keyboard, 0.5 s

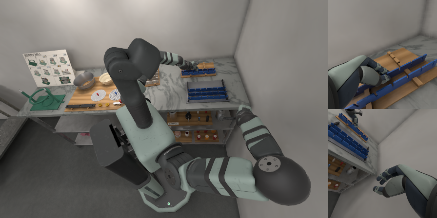R 294 678 407, 8 99 15, 47 -17 87, 14, tips 13 26 105, 20 53 106, 5 52 106, -9 34 55. L 167 829 970, 57 82 -2, -5 1 -100, 0, tips 12 -31 105, 20 -43 106, 5 -45 105, -8 -34 54. Base. Camera 862, -11 81 58, 99 13 0

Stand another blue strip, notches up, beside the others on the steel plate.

L> d1 r36 s1 thumb -1 1 1 index 0 -1 1 ring 0 0 -1
